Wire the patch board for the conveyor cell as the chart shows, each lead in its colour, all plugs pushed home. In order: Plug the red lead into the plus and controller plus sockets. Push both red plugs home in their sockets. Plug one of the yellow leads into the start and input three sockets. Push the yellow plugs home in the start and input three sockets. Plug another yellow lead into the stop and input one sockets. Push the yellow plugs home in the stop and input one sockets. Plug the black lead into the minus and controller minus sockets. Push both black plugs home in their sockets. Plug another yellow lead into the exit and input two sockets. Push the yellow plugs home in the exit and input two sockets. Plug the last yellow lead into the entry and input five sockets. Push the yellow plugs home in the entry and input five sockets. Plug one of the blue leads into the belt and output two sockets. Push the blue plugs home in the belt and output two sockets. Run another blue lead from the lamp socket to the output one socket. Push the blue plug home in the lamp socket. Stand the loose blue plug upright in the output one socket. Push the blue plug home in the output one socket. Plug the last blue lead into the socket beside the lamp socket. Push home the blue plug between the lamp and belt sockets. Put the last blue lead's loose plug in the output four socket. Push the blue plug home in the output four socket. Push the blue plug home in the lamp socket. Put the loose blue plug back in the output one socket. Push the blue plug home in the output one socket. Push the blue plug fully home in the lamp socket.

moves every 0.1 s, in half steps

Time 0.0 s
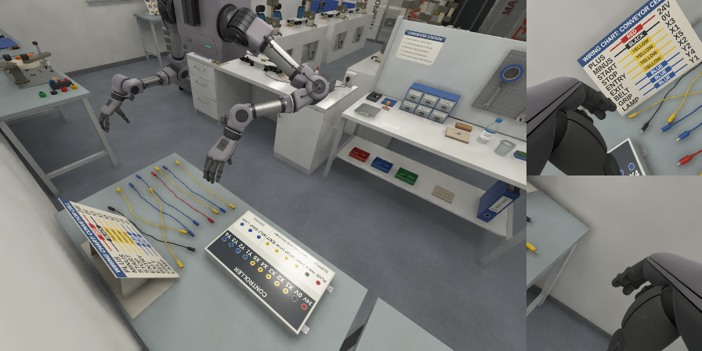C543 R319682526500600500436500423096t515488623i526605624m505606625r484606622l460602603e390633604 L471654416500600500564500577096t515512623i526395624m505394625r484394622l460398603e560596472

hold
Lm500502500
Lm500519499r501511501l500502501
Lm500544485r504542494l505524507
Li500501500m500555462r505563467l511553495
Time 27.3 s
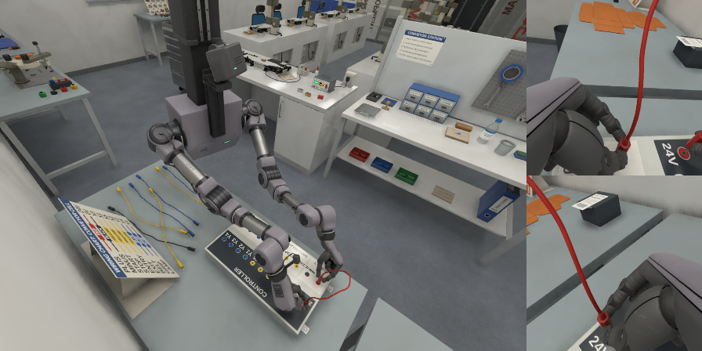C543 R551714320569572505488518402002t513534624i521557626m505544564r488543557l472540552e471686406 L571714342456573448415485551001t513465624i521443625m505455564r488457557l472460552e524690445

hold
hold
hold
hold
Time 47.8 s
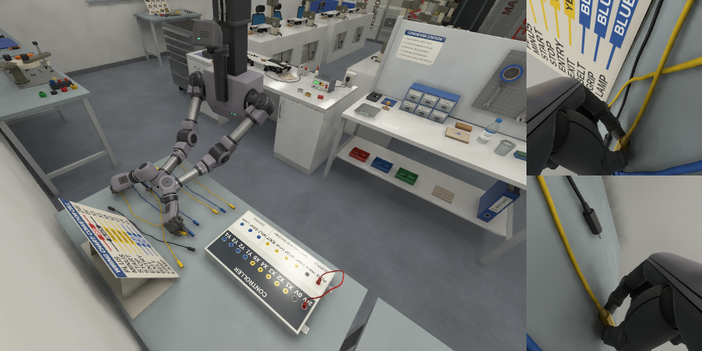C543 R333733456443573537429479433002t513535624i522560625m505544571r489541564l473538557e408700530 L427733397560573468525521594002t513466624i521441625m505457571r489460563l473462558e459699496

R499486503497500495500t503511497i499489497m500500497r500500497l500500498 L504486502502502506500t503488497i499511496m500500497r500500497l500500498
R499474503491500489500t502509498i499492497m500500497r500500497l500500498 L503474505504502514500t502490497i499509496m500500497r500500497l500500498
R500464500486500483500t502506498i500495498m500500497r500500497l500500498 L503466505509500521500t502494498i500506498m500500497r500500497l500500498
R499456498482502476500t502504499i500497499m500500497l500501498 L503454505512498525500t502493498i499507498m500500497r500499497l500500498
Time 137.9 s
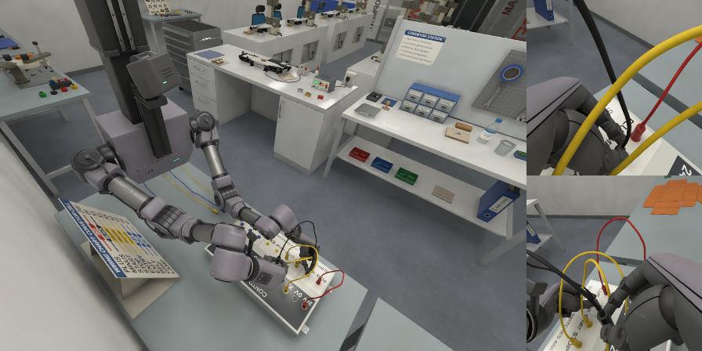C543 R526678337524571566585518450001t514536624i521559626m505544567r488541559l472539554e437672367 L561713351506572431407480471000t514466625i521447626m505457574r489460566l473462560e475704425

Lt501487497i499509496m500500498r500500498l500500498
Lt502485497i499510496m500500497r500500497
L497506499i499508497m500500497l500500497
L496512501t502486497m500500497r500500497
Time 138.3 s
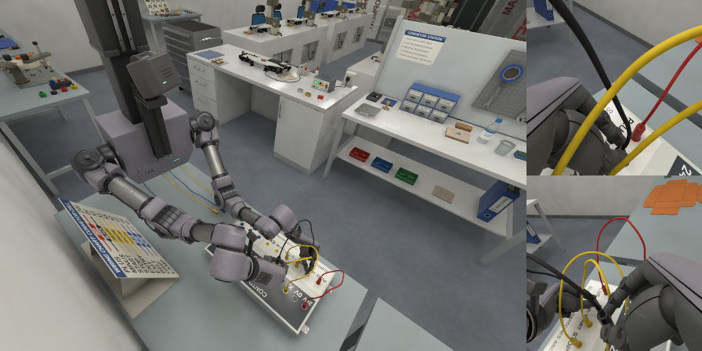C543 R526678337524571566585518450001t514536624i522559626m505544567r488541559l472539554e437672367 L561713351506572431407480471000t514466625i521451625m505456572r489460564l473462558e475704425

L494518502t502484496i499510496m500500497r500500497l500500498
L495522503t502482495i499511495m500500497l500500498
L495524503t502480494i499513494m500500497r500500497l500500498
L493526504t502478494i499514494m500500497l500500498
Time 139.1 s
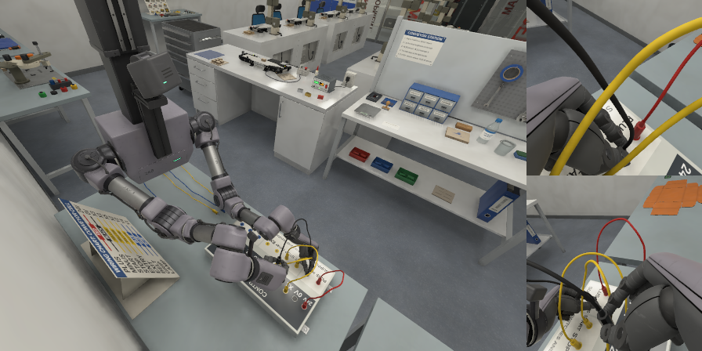C543 R526678337524571566585518450001t514536624i521559626m505544567r488541559l472539554e437672367 L560714350507571430406480471000t515466626i521451625m505456565r488459558l473461553e474705426

hold
L496520505
L493518504
hold
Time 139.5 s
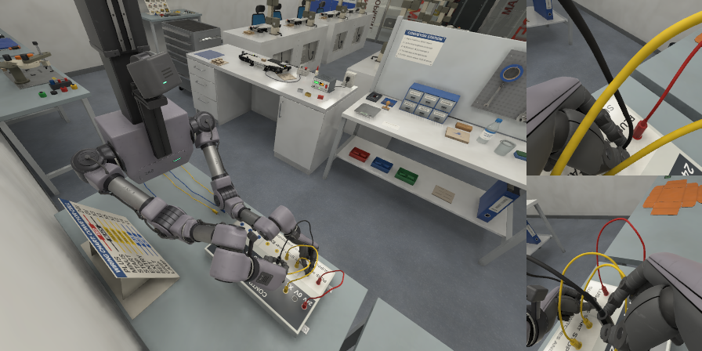C543 R526678337524571566585518450001t514536624i522559626m505544567r488541559l472539554e437672367 L560715351506571430406480471000t515466626i521451625m505455563r488458556l472460551e474706426

hold
hold
hold
hold
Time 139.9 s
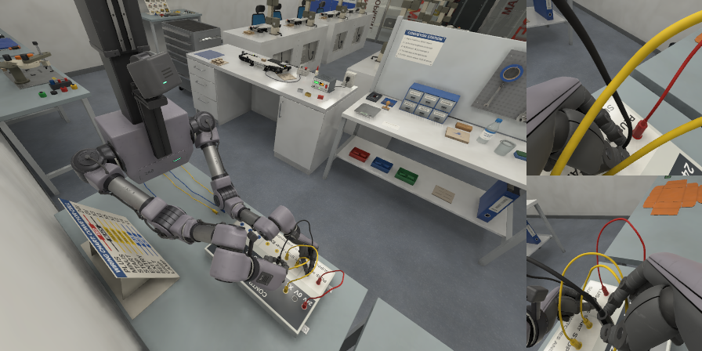C543 R526678337524571566585518450001t514536624i522559626m505544567r488541559l472539554e437672367 L560715351506571430406480471000t515465626i521450625m505455563r488458556l472460551e474706426

hold
L493510504t502479493i499516493r500499500
L493502504t501488496i500506497m500501503r500500503l500501502
L495500503t500501498i501492499m500500506r500500507l501502505
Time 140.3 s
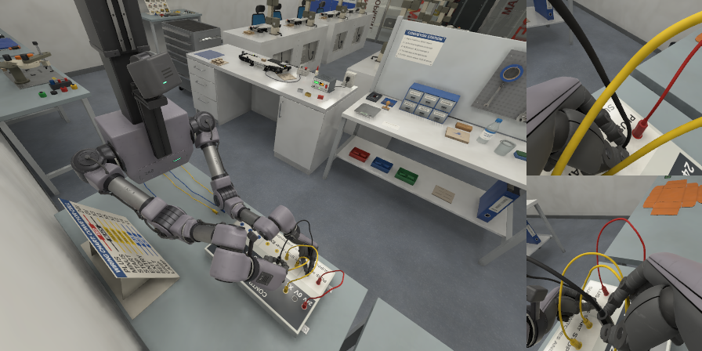C543 R526678337524571566585518450001t514536624i522559626m505544567r488541559l472539554e437672367 L560715351506572430407480471000t515464625i521449626m505456564r488458556l472461552e474706426

L496498505t500508499i502484501m500502508r500501507l501503506
L498492511t500509499i501487499m500501508r500501506l500501505
L498480518t500509500i501491500m500500506r500501504l500500504
L497462528i500499500m500499503r500501503
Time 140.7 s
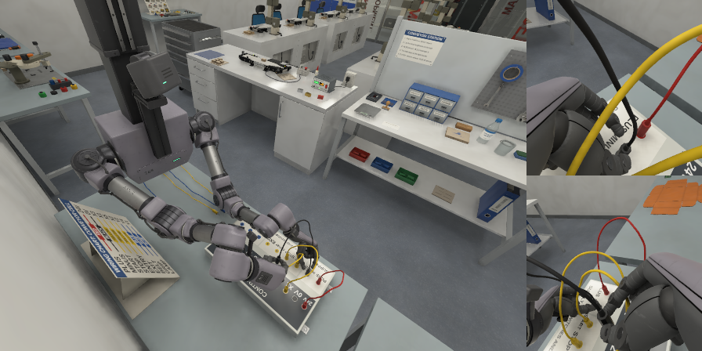C543 R526678337524571566585518450001t514536624i522559626m505544567r488541559l472539554e437672367 L559713353506572431407480471011t515472624i522434625m505457573r489459565l473463558e474706426

L498444537
L502426549500504500500t500500501
L505414554500508500500t500499500
L511406560502512499500t500498500
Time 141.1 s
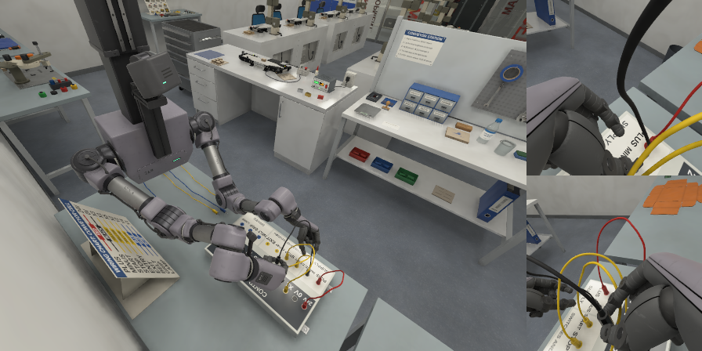C543 R525678337524571566585518450001t514536624i522559626m505544567r488541559l472539554e437672367 L559699363505572431406480473013t515474625i522435626m505456574r489460566l473463560e477706428

L512408562502518499500
L513414570500520500500
L512424576500520500500
L505434586501520502500
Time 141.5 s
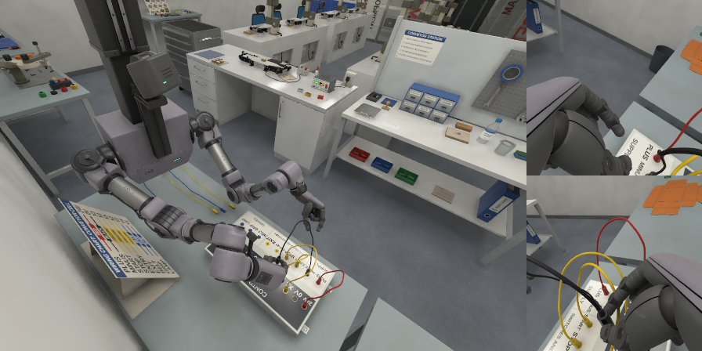C543 R526678337524571566585518450001t514536624i522559626m505544567r488541559l472539554e437672367 L561682376497572431403481485011t515472624i522435626m505456574r489460566l473463560e490703435

L493442594501520502500
L478456597500518500500
L466468597500516500500
L452478597499516503500
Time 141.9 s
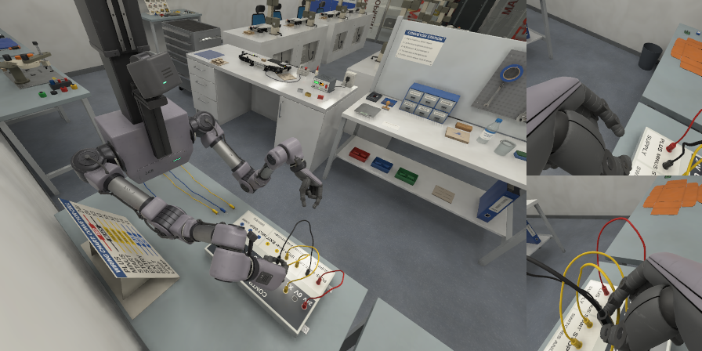C543 R526678337524571566585518450001t514536624i522559626m505544567r488541559l472539554e437672367 L557672396489572432402481497011t515472624i522435626m505456574r489460566l473463560e503703453

L445486590499514503500
L447494572501510502500
L455498552501508502500
L473500525
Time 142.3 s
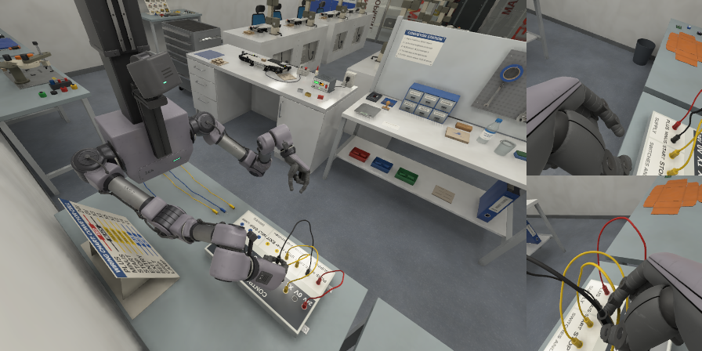C543 R526678338524571566585518450001t514536624i522559626m505544567r488541559l472539554e437672367 L547670411484573433402481503011t515472624i522435626m505456574r489460566l473463560e510702481

hold
hold
hold
hold
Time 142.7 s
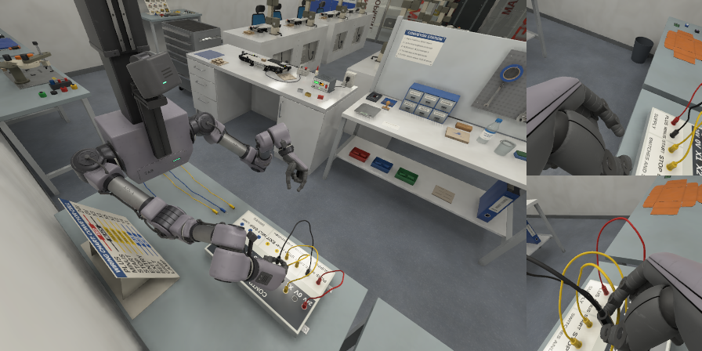C543 R526678337524571566585518450001t514536624i522559626m505544567r488541559l472539554e437672367 L545670412482572433402480504011t515472624i522435626m505456574r489460566l473463560e511701486

R497500499 B500500501
R494500494500502500500 B500500503
R491500489 B500500505
R487500487500502500500 B500500507
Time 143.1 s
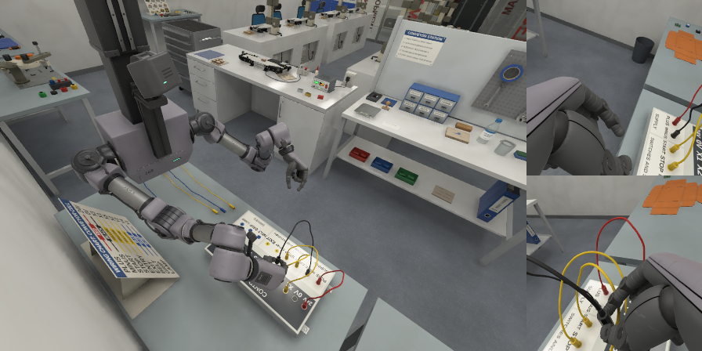C543 R525678337524571566585518450001t514536624i522559626m505544567r488541559l472539554e437673367 L546670413483572433402480504011t515472624i522435626m505456574r489460566l473463560e511701487

R484500484500504500500 B500500509
R481500479500506500500 B501500511
R477500477500506500500 B501500513
R473500475500506500500 B501500515
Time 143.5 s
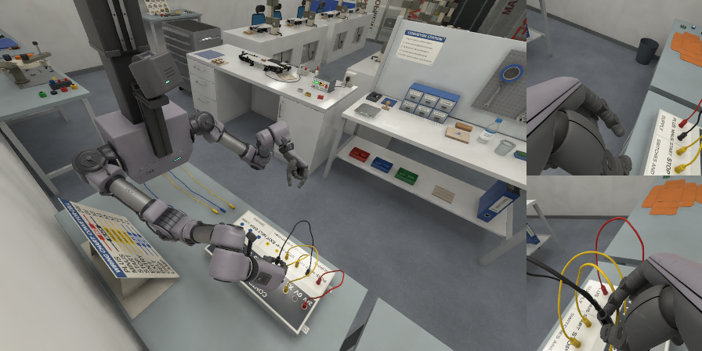C543 R525678337524571566584518449001t514536624i522559626m505544567r488541559l472539554e438675366 L547670417485572433402480501011t515472624i522435626m505456574r489460566l473463560e510701490

R471500474500506500500 B501501517
R468500471500506500500 B501501518
R466502467500506500500 B501500520
R464500464500508500500 B501500522
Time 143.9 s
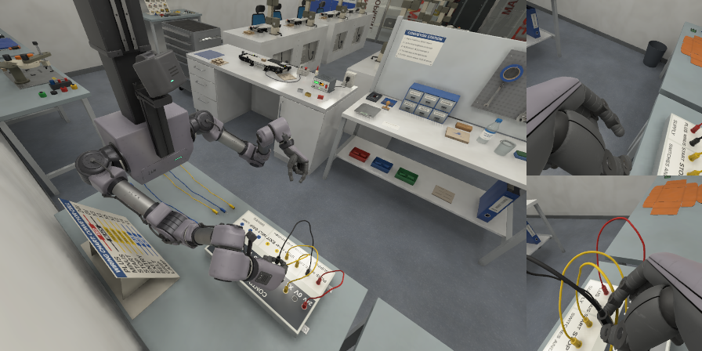C543 R525678337524571566585518450001t514536624i522559626m505544567r488541559l472539554e439679365 L549670425488572432402480496011t515472624i522435626m505456574r489460566l473463560e508701496

R460500462501510502500 B502500522
R460500462501510502500 B502500523
R462500461500508500500 B502500524
R458500458500508500500 B501500525
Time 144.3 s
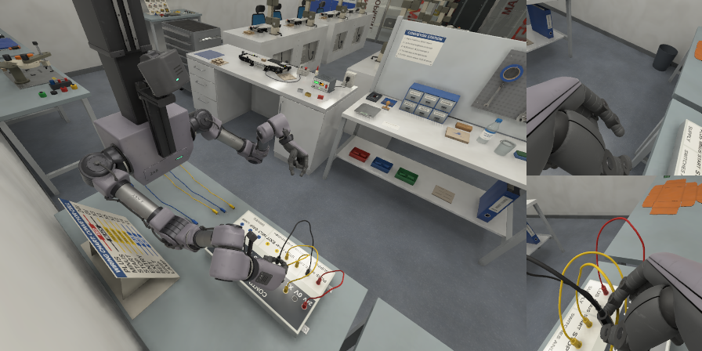C543 R526678337524571566585518450001t514536624i522559626m505544567r488541559l472539554e441683363 L551670435493572431403480489011t515472624i522435626m505456574r489460566l473463560e505701503

R455502458500510500500 B501500525
R455500458500510500500 B501500525
R455500458500510500500 B502500525
R457498457500510500500 B502501525
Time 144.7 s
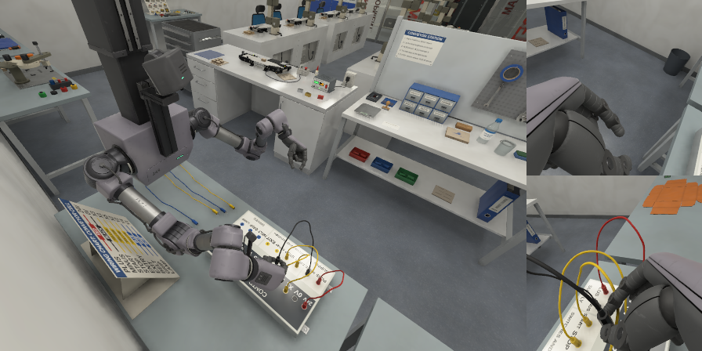C543 R525678337524571566585518450001t514536624i522559626m505544567r488541559l472539554e442688361 L551670444497572431403480483011t515472624i522435626m505456574r489460566l473463560e502701510

R458500458500510500500 B502501525
R459500460500510500500 B501500525
R457500461500508500500 B501500524
R459500460501508502500 B501500523
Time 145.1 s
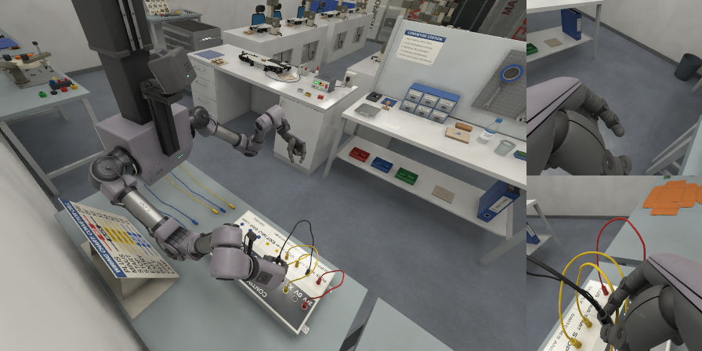C543 R526678337524571566585518450001t514536624i522559626m505544567r488541559l472539554e443692358 L552670455502572431405480476011t515472624i522435626m505456574r489460566l473463560e498701517

R463500462501508502500 B502500522
R465500466500508500500 B502500521
R466500467500508500500 B501500519
R468500471502508499500 B501500518
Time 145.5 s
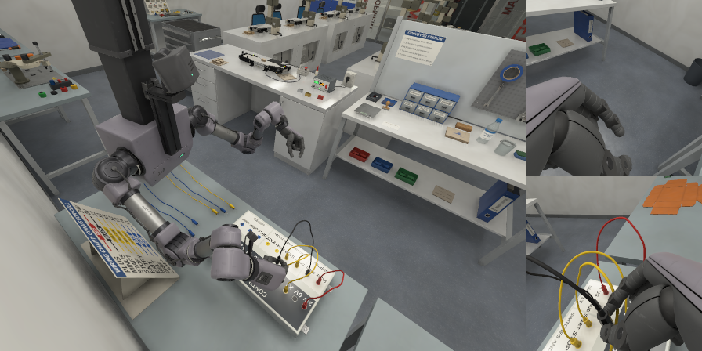C543 R526678337524571566585518450001t514536624i522559626m505544567r488541559l472539554e444695354 L552670465507572431407480470011t515472624i522435626m505456574r489460566l473463560e494701523

R472500473500506500500 B501500517
R476502475500506500500 B501500515
R478500478 B501500513
R479500480500504500500 B501500511
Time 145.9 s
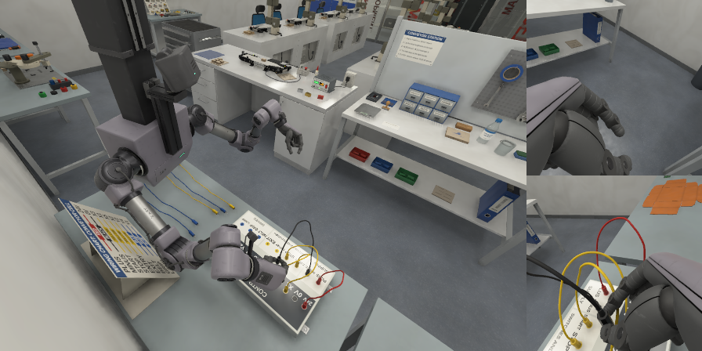C543 R526678338524571566585518450001t514536624i522559626m505544567r488541559l472539554e443696351 L552670472510572431408480466011t515472624i522435626m505456574r489460566l473463560e491701526

R484500484500504500500 B500500509
R489500488 B500500507
R490500492500502500500 B500500506
hold
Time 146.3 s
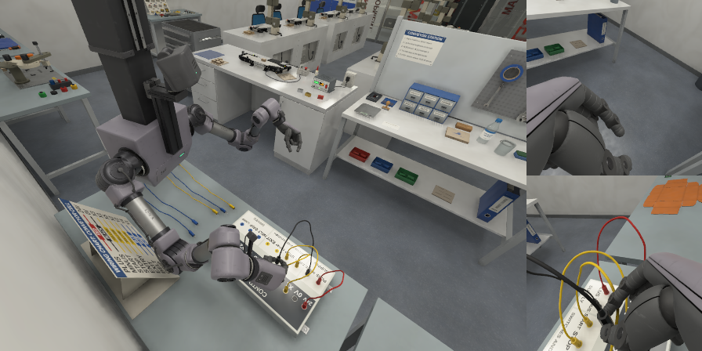C543 R525678338524571566585518450001t514536624i522559626m505544567r488541559l472539554e443697349 L551670475511572432409480464011t515472624i522435626m505456574r489460566l473463560e489701528

hold
hold
R498510489500506500500t501507499i499494498
R497520481500512500500t501508498i499493497m500501499l500500499
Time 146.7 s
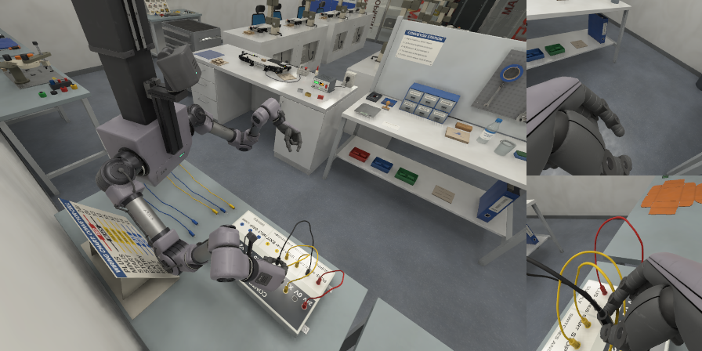C543 R525679336526571565583518448000t514536624i521559626m505544567r488541559l472539554e442698349 L551670475512572432409480463011t515472624i522435626m505456574r489460566l473463560e489701528

R497528473499524498500r500501499
R499528474499534498500m500501498
R502526477498540497500l500500499
R506526479498540497500t502509497i499491497m500500498r500500499
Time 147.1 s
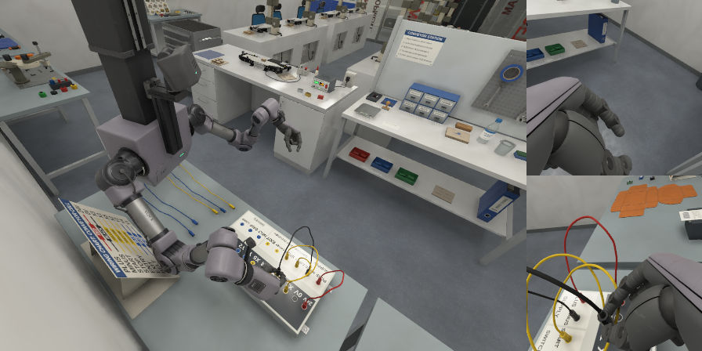C543 R526685331541571557569516430000t513537624i522559625m505545565r488542558l472539553e439703352 L551670476512572432409480463011t515472624i522435626m505456574r489460566l473463560e489701528

R506526479498540497500t503510497i499490497l500501499
R508526480499540498500t503512496i499488496m500500498r500501498l500501499
R509526482499542498500t503513496i499487495
R512528485499542498500t504515495i499486494l500500499
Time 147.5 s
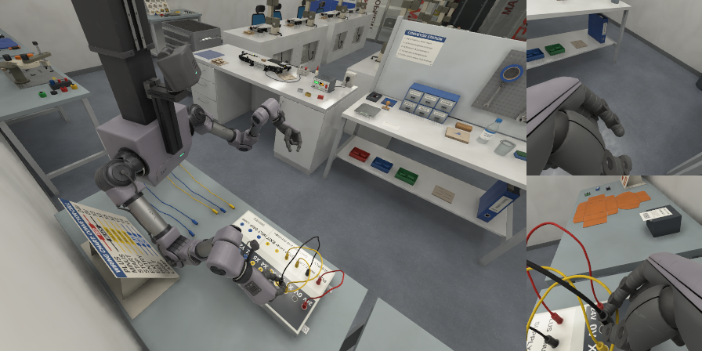C543 R528690326557571542547515413000t513537624i521558625m505545563r488543556l472540552e439708360 L551670475512572432409480463011t515472624i522435626m505456574r489460566l473463560e489701528

R513526487498540497500i499485494
R516528487498540497500
R518528491499542498500
R519526497499542498500
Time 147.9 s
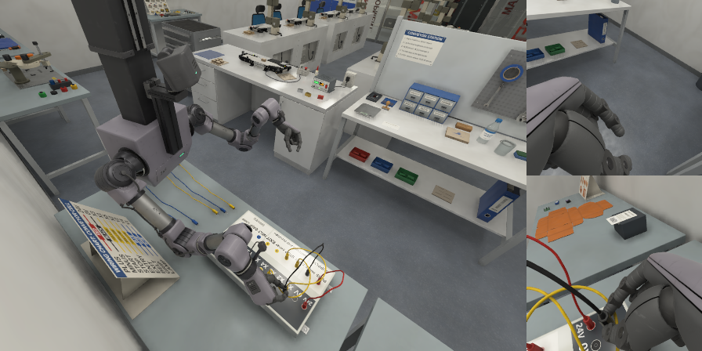C543 R531695323568570524520513403000t513537624i521558625m505545563r488543556l472540551e442711371 L551670475512572432409480463011t515472624i522435626m505456574r489460566l473463560e489701528

R519526499499542498500
R520528501498542497500
R521528503496542498500t504514495i499487495
R524528508497540499500t504516495i499486495
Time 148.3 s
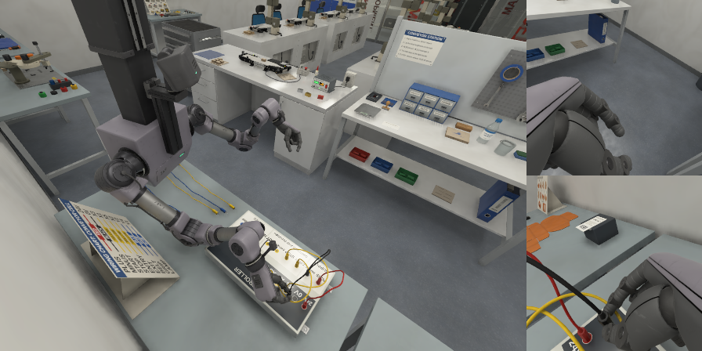C543 R536701322573569502491512401000t513537624i521558625m505545563r488543556l472540551e445711382 L551670476512572432409480463011t515472624i522435626m505456574r489460566l473463560e489701528

R529534512499536498500
R533542517499528498500t504513496i499488496
R532548522499516498500t503508498i499491497
R528548524t503507498i499492497
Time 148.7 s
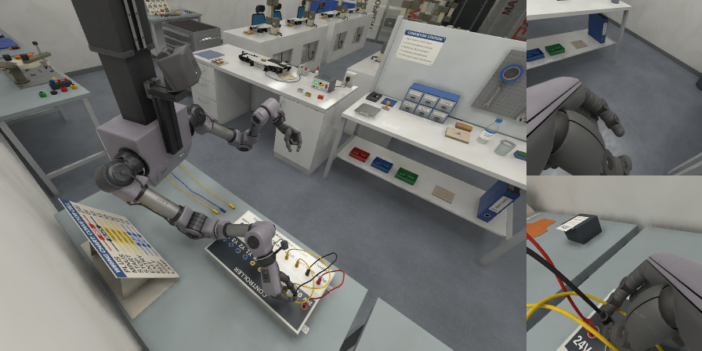C543 R541708325572568490476512404000t512538624i521559626m505545563r488543556l472540551e448709390 L551670476512572432409480463011t515472624i522435626m505456574r489460566l473463560e489701528

R517542518m500500501r500499501
R507532507l500500501
R501520502
Rt502510497i499491497
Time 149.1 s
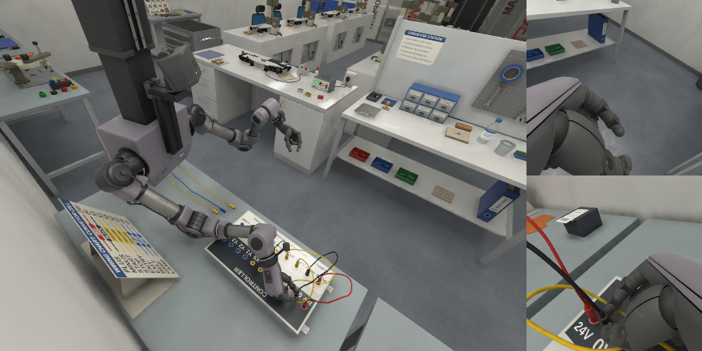C543 R544715327573568490475512404000t514537624i521559625m505545564r488542557l472540552e448709391 L551670475512572432409480463011t515472624i522435626m505456574r489460566l473463560e489701528

Rt502511496i499489496
Rt503513496i499488496m500500499r500501499l500500499
R497502499t503514495i499486495
hold
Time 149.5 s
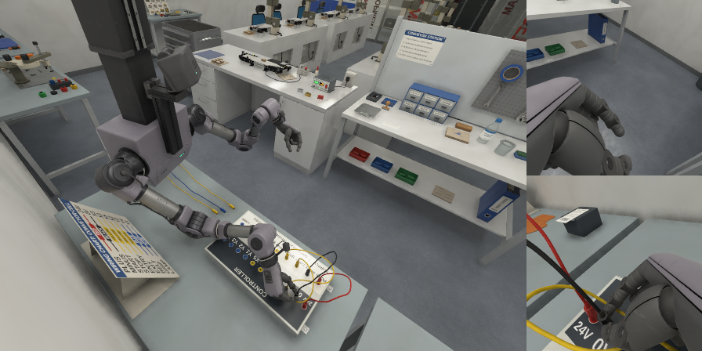C543 R544715327573568490475512404000t513537624i521559626m505545563r488543556l472540551e448709391 L551670475512572432409480463011t515472624i522435626m505456574r489460566l473463560e489701528

Rt503515495i499485494
R497502499502502499500t503516494i499484493
R497502499504502499500i499484494
R499502498508500502500
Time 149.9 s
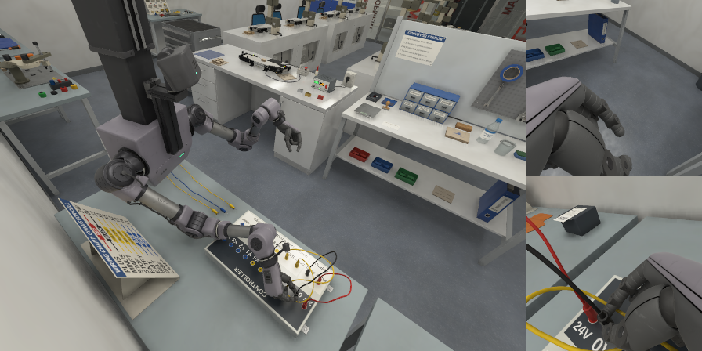C543 R544715327573568490475513404000t513537624i521558625m505545563r488543556l472540551e448709391 L551670476512572432409480463011t515472624i522435626m505456574r489460566l473463560e489701528

R499502498510498501500
R499502498509500499500
R497502499504500499500
R498504501
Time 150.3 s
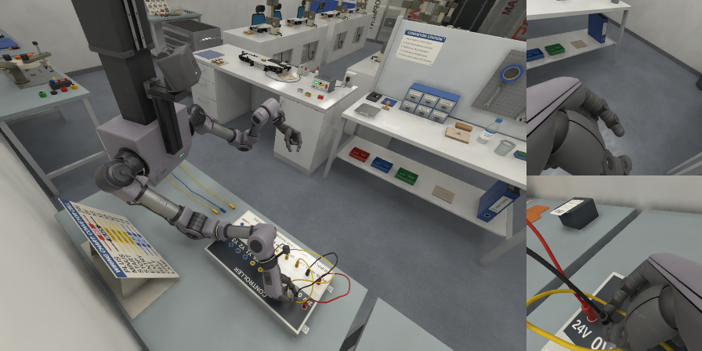C543 R543715327573568494475519405000t513537624i521558626m505545563r488543556l472540551e448709390 L551670475512572432409480463011t515472624i522435626m505456574r489460566l473463560e489701528

R500506500
R500508500500500500500
R498508501
R498508501
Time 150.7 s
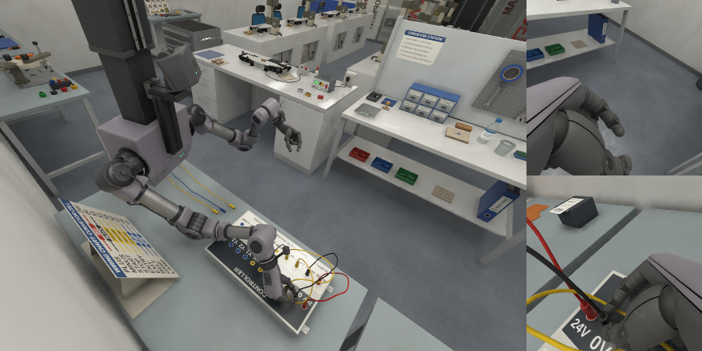C543 R543716327573569495475519405000t513537624i521558626m505545563r488543556l472540551e448709390 L551670475512572432409480463011t515472624i522435626m505456574r489460566l473463560e489701528

hold
R500506500
hold
hold
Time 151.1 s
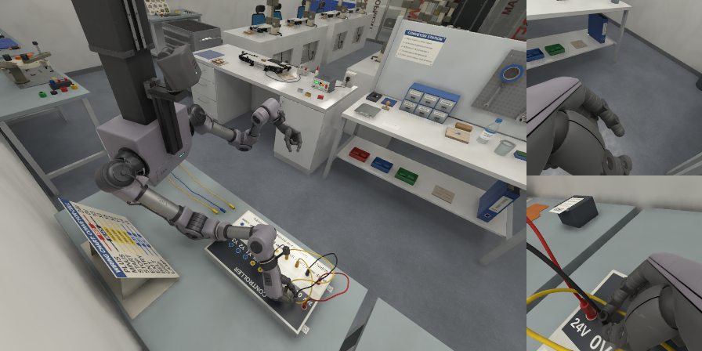C543 R544716327573569495475519405000t513537624i521558626m505545563r488543556l472540551e448709390 L551670475512572432409480463011t515472624i522435626m505456574r489460566l473463560e489701528

R498506501
R498508501t504519493i499481492
R497510502t504520492
R497512502i498481491
R497512502
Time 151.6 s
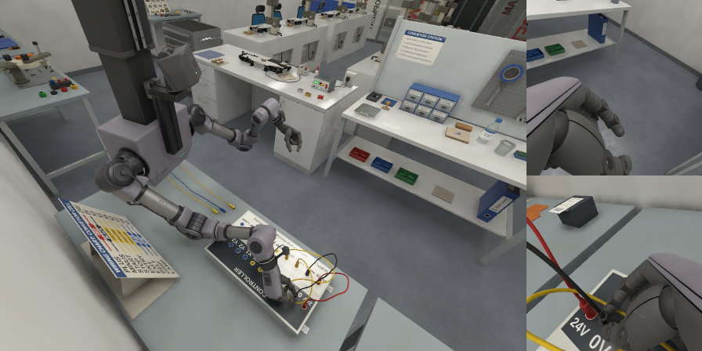C543 R543717327573568495475519405000t513537624i521558625m505545563r488543556l472540551e448709390 L551670475512572432409480463011t515472624i522435626m505456574r489460566l473463560e489701528

R498514501
R498514501
R497514502
R497514502
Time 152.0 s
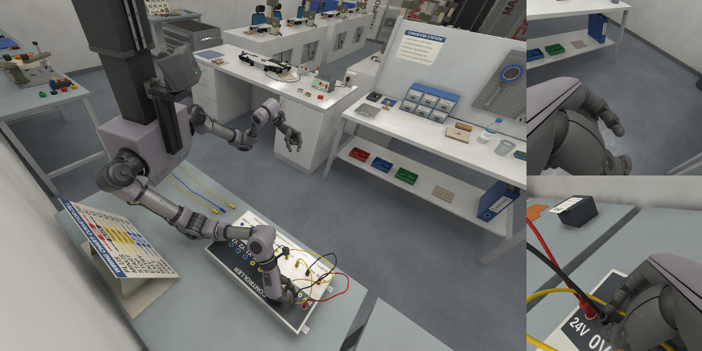C543 R543717327573568494475519405000t513537624i521557625m505545563r488543556l472540551e447710390 L551670475512572432409480463011t515472624i522435626m505456574r489460566l473463560e489701528

hold
R498510501
R498504501
hold
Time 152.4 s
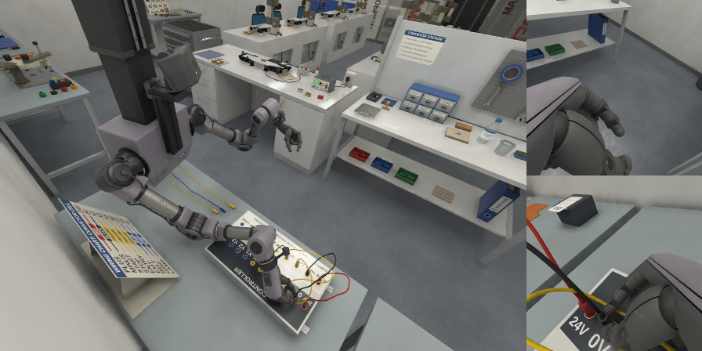C543 R543717327573569495475519405000t513537624i521557625m505545563r488543556l472540551e448710390 L551670475512572432409480463011t515472624i522435626m505456574r489460566l473463560e489701528

hold
Rt504519493i498483492
Rt503511496i499490496m500499504r500498503l500499503
Rt503499499i500501499m500499509r500499505l501498506
Rt502493500i500506500m500501508r500497507l500499506
